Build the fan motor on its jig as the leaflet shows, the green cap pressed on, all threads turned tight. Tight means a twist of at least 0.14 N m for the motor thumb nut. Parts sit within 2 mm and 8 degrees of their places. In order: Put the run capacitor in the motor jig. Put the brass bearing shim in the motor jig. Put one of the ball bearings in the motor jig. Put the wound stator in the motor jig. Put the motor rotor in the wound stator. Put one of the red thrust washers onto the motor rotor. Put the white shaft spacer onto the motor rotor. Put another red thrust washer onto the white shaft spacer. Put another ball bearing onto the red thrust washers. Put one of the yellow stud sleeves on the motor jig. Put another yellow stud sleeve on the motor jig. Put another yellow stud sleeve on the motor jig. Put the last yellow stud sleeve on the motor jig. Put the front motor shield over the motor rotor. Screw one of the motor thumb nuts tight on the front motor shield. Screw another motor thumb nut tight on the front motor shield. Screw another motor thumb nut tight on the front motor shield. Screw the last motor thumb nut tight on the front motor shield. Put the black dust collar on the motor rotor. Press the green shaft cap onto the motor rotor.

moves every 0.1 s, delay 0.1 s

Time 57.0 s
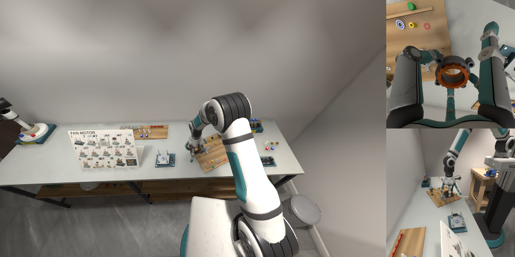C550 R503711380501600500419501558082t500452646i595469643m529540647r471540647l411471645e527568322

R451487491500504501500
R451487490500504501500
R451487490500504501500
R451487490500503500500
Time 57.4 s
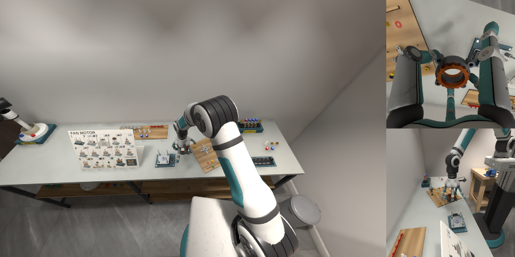C550 R482707377500600500422500563082t500452646i595469643m529540647r471540647l411471645e517568317

R451486491500503500500
R451486491500503501500
R453488491500502501500
R458494492500502501500
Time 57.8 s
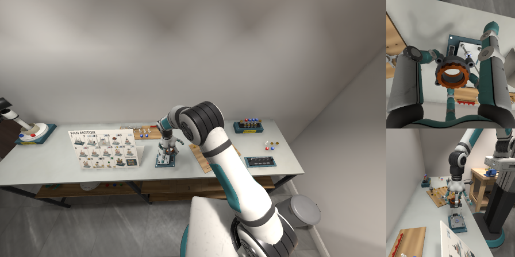C550 R460702373501600500425501566082t500452646i595469643m529540647r471540647l411471645e508570313

R465499493
R480505495
R494508498
R502506499
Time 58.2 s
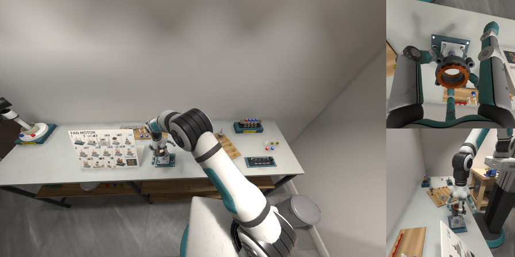C550 R448704371501600499426501567081t500452646i595469643m529540647r472540647l411471645e501576312

hold
hold
hold
R501497499501500500500
R501497499
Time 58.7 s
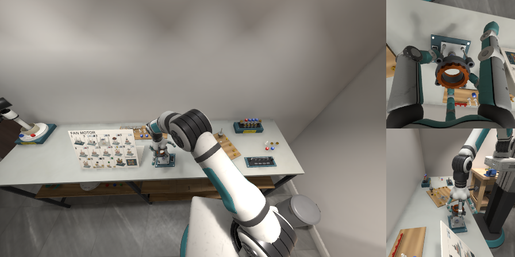C550 R448705371500600499426500567081t500452646i595469643m529540647r472540647l411471645e501577312

hold
hold
R501499499500501500500m486483494r512481494l500500501
R501502499501502501500
R501504499501502501500
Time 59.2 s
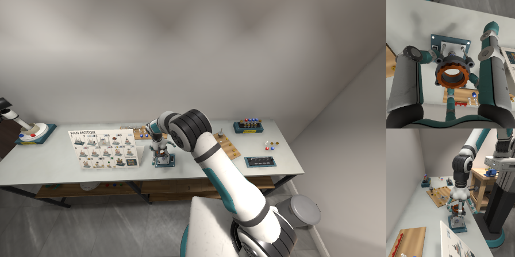C550 R448705371500600500427500568081t500452646i595469643m529540647r471540647l411471645e500577312

R501503499
R501503499
R501504499
R501509499
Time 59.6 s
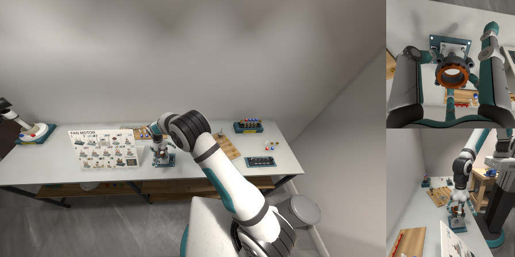C550 R448708371500600501428499569081t500452646i595469643m528540647r471540647l411471645e500578313

R501514499
R501517499
R501516499
R501516499
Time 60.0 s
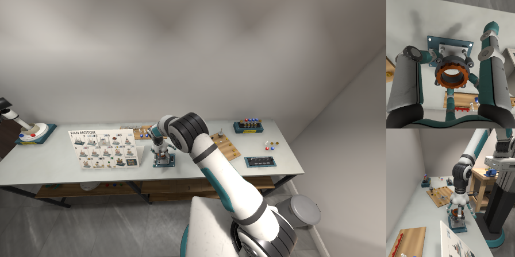C550 R448715371500600500428499569081t500452646i595469643m528539646r471540647l411471645e499582314

R501515499
R501510499
R501504499
R501500499m487485495r514482494
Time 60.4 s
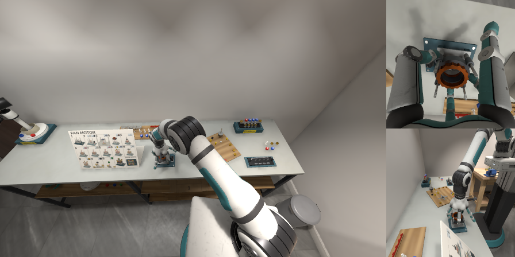C550 R448722371500600500428500569081t500452646i595469643m528539646r471540647l411471645e497587316

hold
hold
R501499499500500500500t500512498i502499499m493492498r507490498
Rt500499500i501500500m500499500r500499500
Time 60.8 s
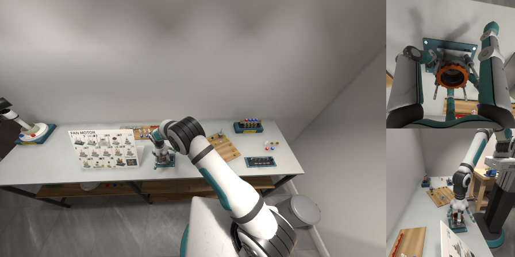C550 R447723371500600500428500569081t500452646i595469643m528539646r471540647l411471645e497588316

Rm500501500r499500500
Rm500501500r499500500
Rt500500499m500501500r500501500
Ri502499499r499501500l498499499
Rt500496500i505498496m503504500r497504500l494498497
Rt500493501i510497493m504506500r496505500l487496492
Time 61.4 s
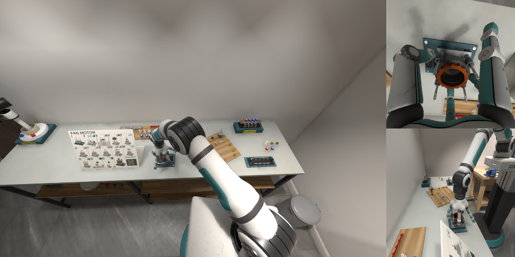C550 R447723371500600500428500569086t500449646i595469644m530541647r469542647l410471645e497588316

Ri513496491m504505500r498504500l484495489
Rt500497500i513496490r499502500l485495489
Rm500501500l489496492
hold
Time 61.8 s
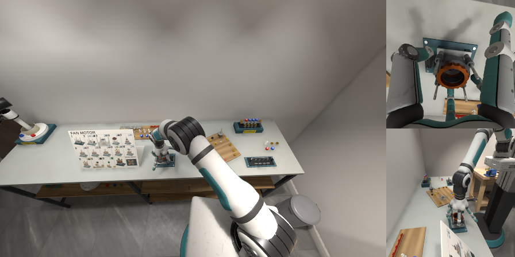C550 R447723371500600500428500569098t500443647i607465635m533546647r467546647l394466635e497588316

Ri504499497l495499496
hold
Ri504499496
Ri503499497m500499500l498499498
